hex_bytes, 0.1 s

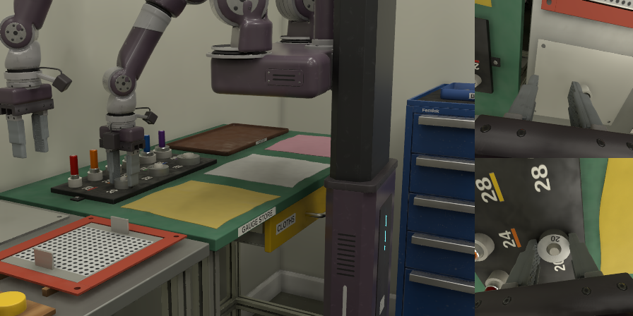R -264 391 1427, 0 100 0, 86 0 -51, 43. L -405 272 1222, 1 100 1, -51 1 -86, 44. Base. Camera 1262, 0 23 97, 100 1 0

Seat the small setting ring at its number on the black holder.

8008008007F98047FF5C9800800800800800800879800800800
